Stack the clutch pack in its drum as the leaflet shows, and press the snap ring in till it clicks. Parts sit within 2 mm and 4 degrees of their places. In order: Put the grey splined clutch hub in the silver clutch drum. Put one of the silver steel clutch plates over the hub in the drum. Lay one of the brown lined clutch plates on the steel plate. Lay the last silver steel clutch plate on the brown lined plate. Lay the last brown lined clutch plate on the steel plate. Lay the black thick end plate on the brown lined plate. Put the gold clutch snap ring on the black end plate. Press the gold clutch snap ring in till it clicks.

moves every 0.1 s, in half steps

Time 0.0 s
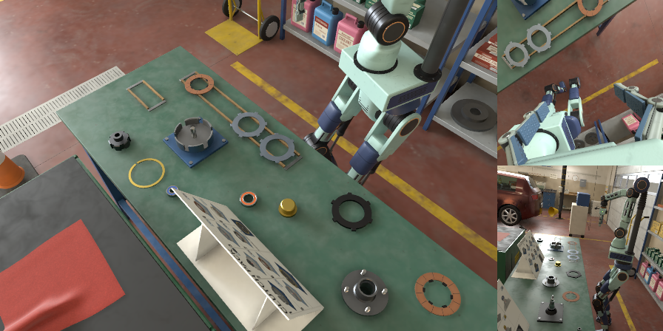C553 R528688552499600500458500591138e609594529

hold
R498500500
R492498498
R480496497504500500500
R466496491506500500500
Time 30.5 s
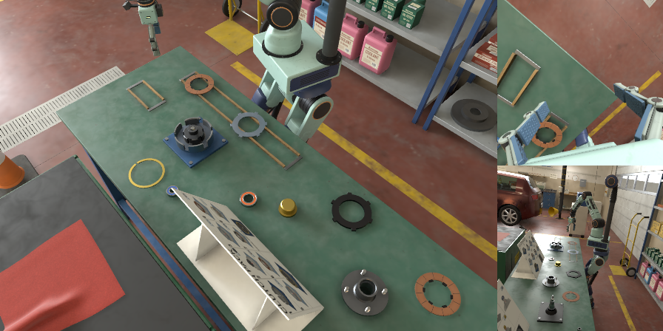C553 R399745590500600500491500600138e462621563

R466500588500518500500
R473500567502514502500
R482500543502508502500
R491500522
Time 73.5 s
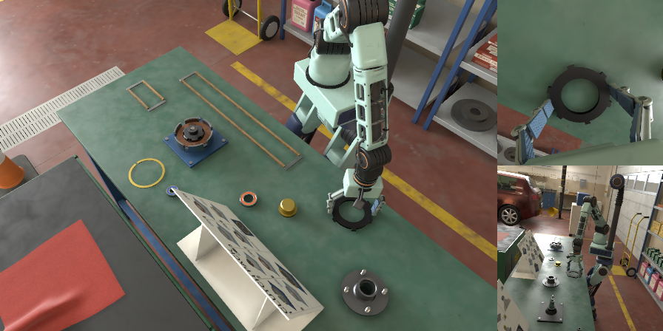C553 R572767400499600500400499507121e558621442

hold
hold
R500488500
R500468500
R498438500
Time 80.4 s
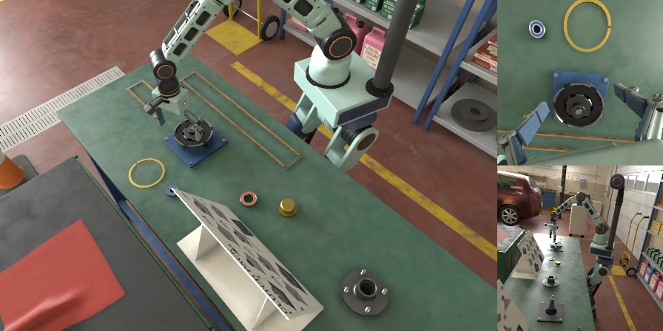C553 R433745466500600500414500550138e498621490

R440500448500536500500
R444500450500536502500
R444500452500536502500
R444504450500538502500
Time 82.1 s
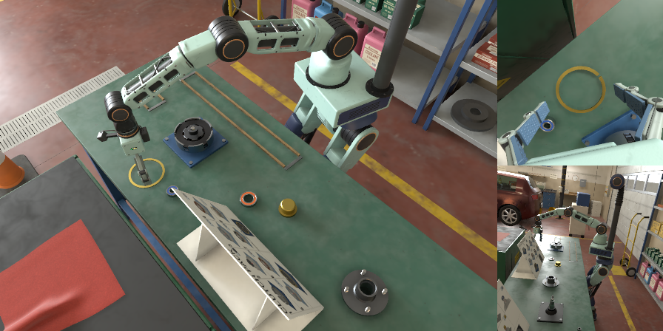C553 R404759441500600500466500594138e482659471

hold
R500514502
R500530502
R500538500
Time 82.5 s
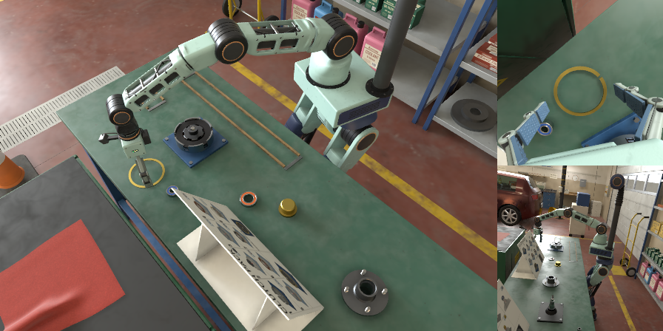C553 R404763441500600500466500594138e481660471

R500536500500498500500
R500524500
R500510500
R500504500
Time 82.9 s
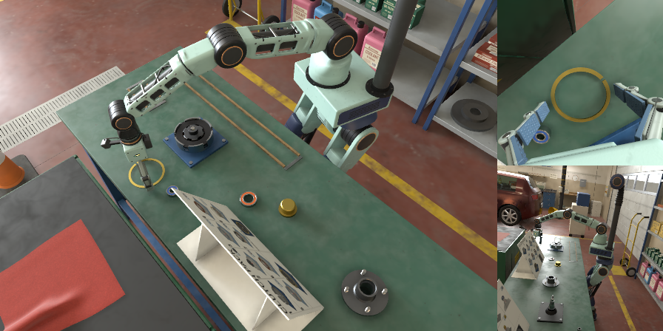C553 R405767441500600500465500594138e480664471

hold
hold
hold
R500500500500500500476
hold
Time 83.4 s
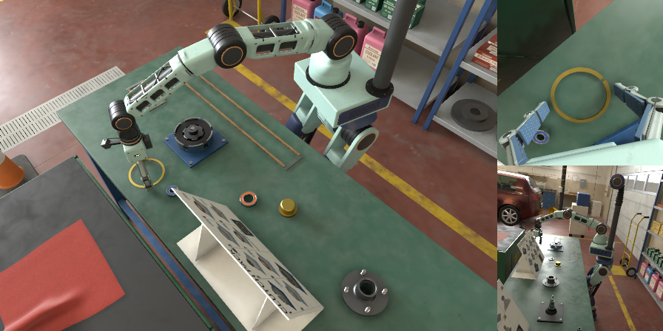C553 R404767441500600500465500594134e480664471

hold
hold
hold
R500502502
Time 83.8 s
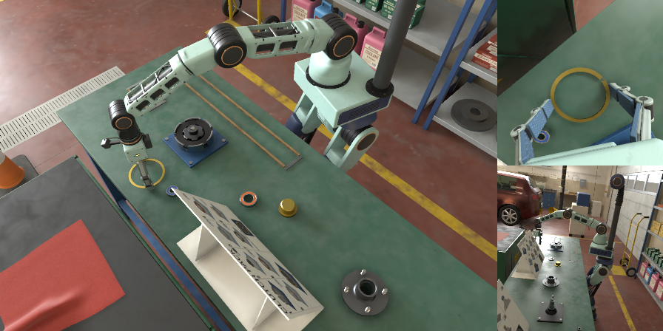C553 R404767441500600500465500594122e480664471

hold
hold
R500490502
R500474502
R500448500500502500500
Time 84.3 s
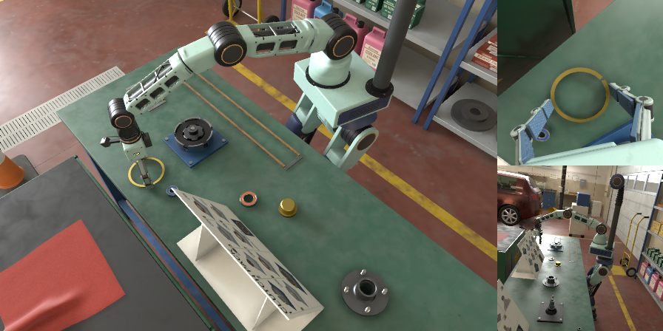C553 R405765442500600500465500594122e481662471

R504430502
R510428508500502500500
R519438515
R529446525500504498500
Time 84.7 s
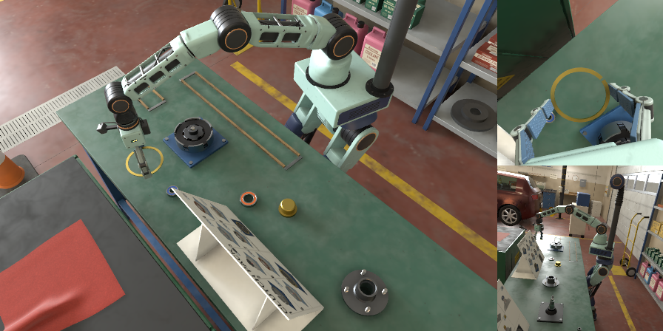C553 R407750443499600500467500594122e484650473

R537456532
R548470542500504500500
R556480550502504500500
R567488559502504498500
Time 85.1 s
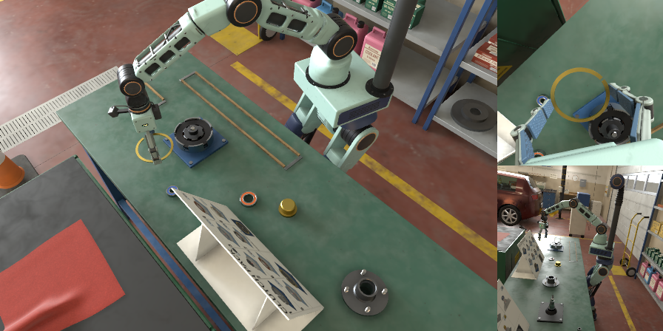C553 R417743452499600500470500595122e492634477

R575494563500504498500
R577500565500504498500
R577500565502504498500
R569502561502504498500
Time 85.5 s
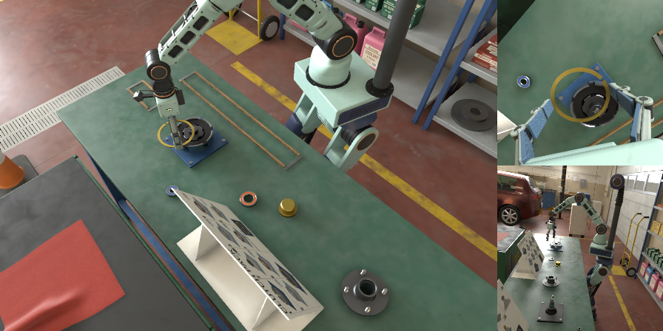C553 R433743466499600500473500596122e502620484

R560506554
R544510536500502498500
R525512521
R510510510
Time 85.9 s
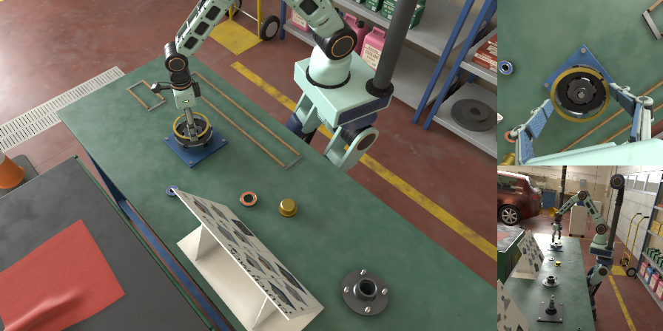C553 R443745475499600500474500597122e506615488

R504506504
hold
hold
hold
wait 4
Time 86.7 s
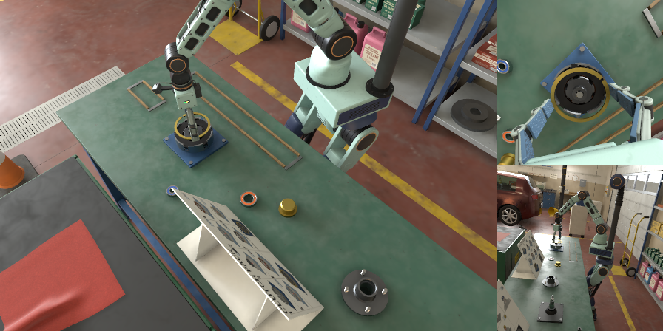C553 R444746475500600500474500597122e506615488

R498510498500502500500
R498520498
R500526500
R500524500500502500500
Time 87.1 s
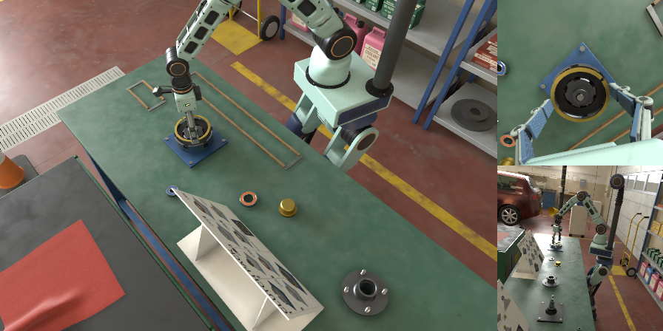C553 R443749475500600500475500597122e504617487

R500518500
R500514500
hold
R500502500
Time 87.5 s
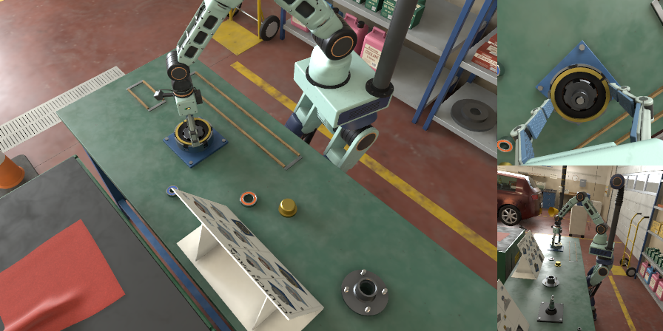C553 R443753475500600500476500597122e502619487

hold
hold
R500500500500500500512
hold
hold
